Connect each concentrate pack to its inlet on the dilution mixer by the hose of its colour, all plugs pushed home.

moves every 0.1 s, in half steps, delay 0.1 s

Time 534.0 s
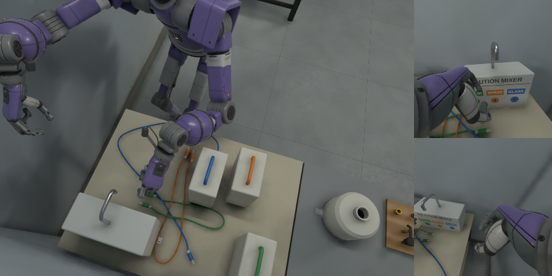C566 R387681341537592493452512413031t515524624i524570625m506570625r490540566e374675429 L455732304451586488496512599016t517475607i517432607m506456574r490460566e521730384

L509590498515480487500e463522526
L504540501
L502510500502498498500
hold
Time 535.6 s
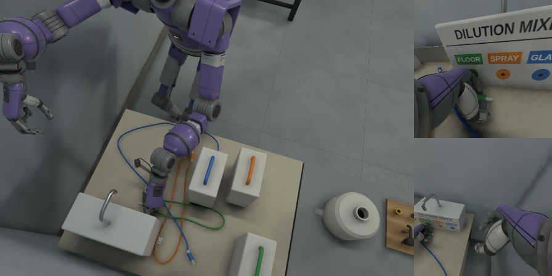C566 R387681341537592493452512413031t515524624i524570625m506570625r490540566e374675429 L453762297457590489484504599012t518473607i517435608m506456574r490460566e511733388

L510514492i500497500
hold
Lt497499500
Lt496499499i499495500
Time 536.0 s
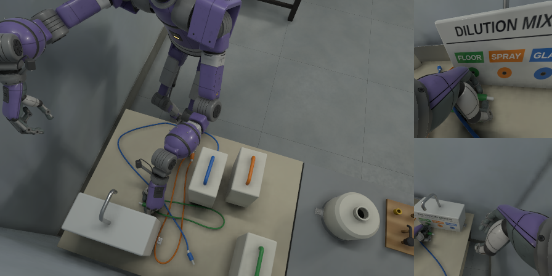C566 R387681341537592493452512413031t515524624i524570625m506570625r490540566e373675429 L453762296457590489484504599012t520474607i518436607m506456574r490460566e511733388

Lt495499499
Lt495499499i499494500
Lt494499500
Li499493501
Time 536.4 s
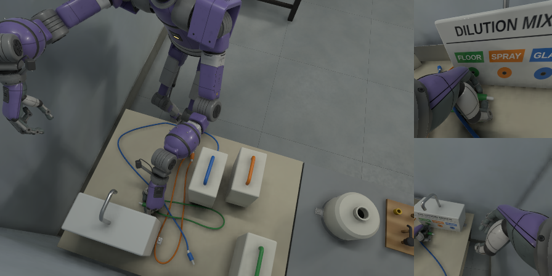C566 R387681341537592493452512413031t515524624i524570625m506570625r490540566e373675429 L453762297457590489484504599012t520473606i518436607m506456574r490460566e511733388

Lt494499500
Lt495497500i499498501
Lt497495500i500503501
Lt498495500i501504501
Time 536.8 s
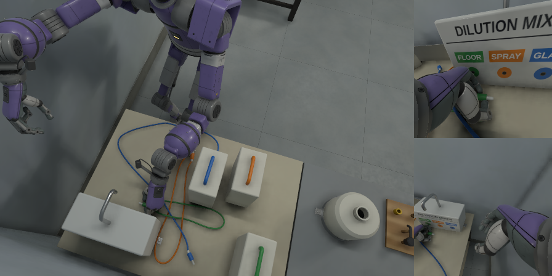C566 R387681341537592493452512413031t515524624i524570625m506570625r490540566e374675429 L453762296457590489483504599011t519472607i518436608m506456574r490460566e511733388

Lt499495500i501505500
Lt499500500i500501500
Lt499497498i501504497m500500499r500500499
Lt499492497i501508496m500500497r500500497
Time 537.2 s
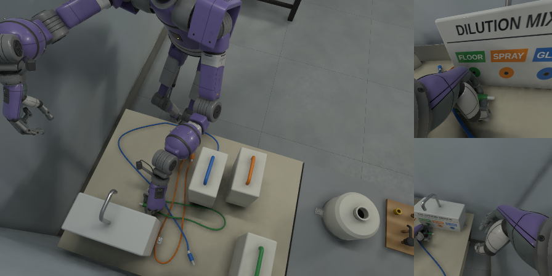C566 R387681341537592493452512413031t515524624i524570625m506570625r490540566e374675429 L454763296457590489484504599007t519470606i518439608m506456574r490460566e511733387

Lt499489495i502511494
Lm500500497r500500497
Lt499490496m500500497r500500497
Li502510495m500500497
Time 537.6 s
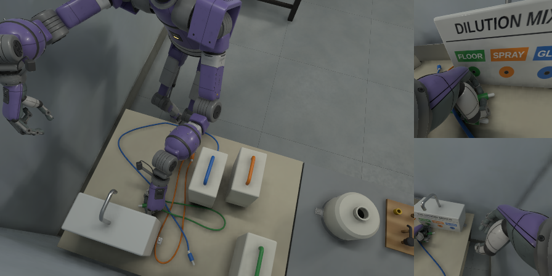C566 R387681341537592493452512413031t515524624i524570625m506570625r490540566e374675429 L454763296458590490484503599003t518467605i518441607m507456570r490460562e511733387

Lm500500497r500500497
hold
Lt500490496m500500497r500499497
hold
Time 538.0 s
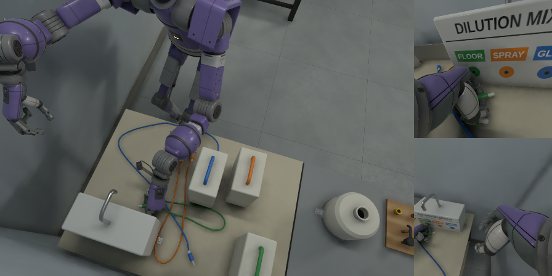C566 R387681341537592493452512413031t515524624i524570625m506570625r490540566e374675429 L454763296457590490484503599003t519467606i518441608m507456567r490460559e512733387

hold
Lt500490495i502511495m500500497r500499498
hold
hold
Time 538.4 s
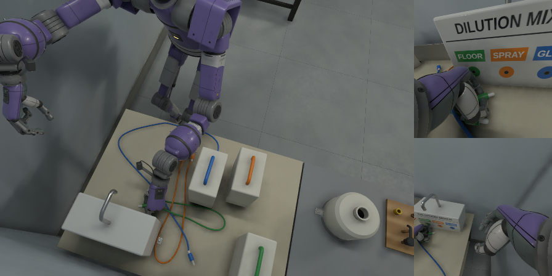C566 R387681341537592493452512413031t515524624i524570625m506570625r490540566e374675429 L454763296457590490484503599003t518467606i518442608m507456563r490458556e512733387

Lt500489495m500499499r500499499
hold
hold
hold
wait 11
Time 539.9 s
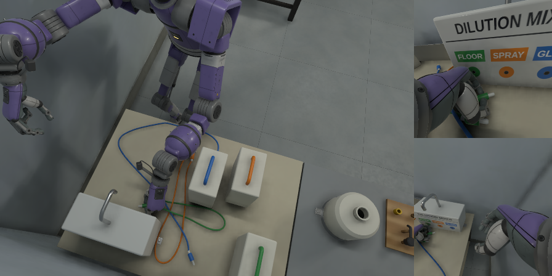C566 R387681341537592493452512413031t515524624i524570625m506570625r490540566e374675429 L454763295457590490484503599003t518467607i518442608m507455562r490457556e512733387

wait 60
L500500502
L495496503
L490488506500504500500
L483482511500508500500
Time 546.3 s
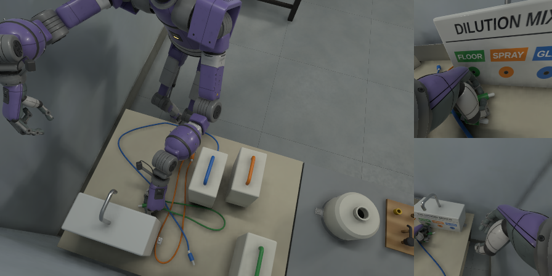C566 R387681341537592493452512413031t515524624i524570625m506570625r490540566e374675429 L453763296458590491485503599003t518467607i518442608m507455562r490457556e511733387

L476482515498516500500
L467488517500524500500
L463492520500530500500
L458496523500534500500
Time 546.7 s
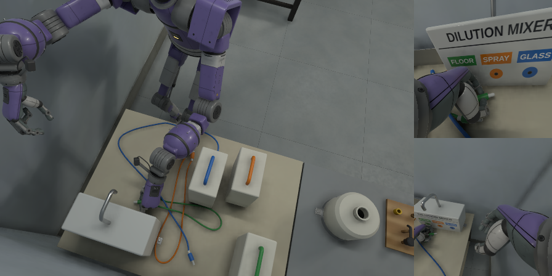C566 R387681341537592493452512413031t515524624i524570625m506570625r490540566e374675429 L448760299457590496498504600003t518467607i518442609m507455562r490457555e511732386

L456500529500536500500
L456502531500536500500
L460508532500534500500
L464510531500530500500
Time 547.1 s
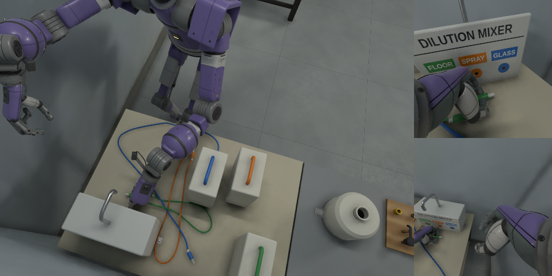C566 R387681341537592493452512413031t515524624i524570625m506570625r490540566e374675429 L439760306458590506523504597003t518467607i518442609m507455562r490457555e511730384

L471512526502522500500
L479514518502516500500
L488512509
L495510503
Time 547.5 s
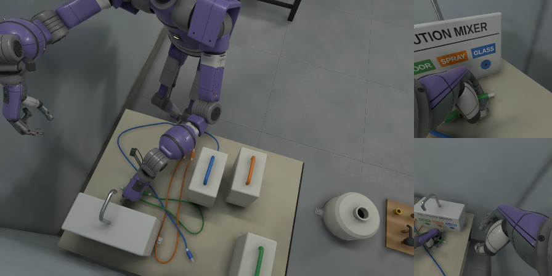C566 R387681341537592493452512413031t515524624i524570625m506570625r490540566e374675429 L433762311459590513537503593003t518467607i518442609m507455562r490457555e510730384

hold
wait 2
Lt500491496i501509496
Lt500497499i500503499
Lt500501500i500499500
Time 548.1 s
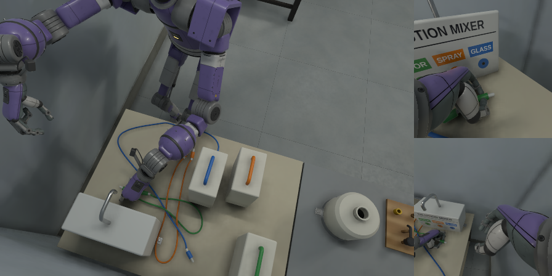C566 R387681341537592493452512413031t515524624i524570625m506570625r490540566e374675429 L433763311459590513538503593003t518467607i518442609m507455562r490457555e510730384

Lt500502500
Lt500502500i500498500
Lt500503500i500497500
Lt500506501i499492499m500500502r500501502
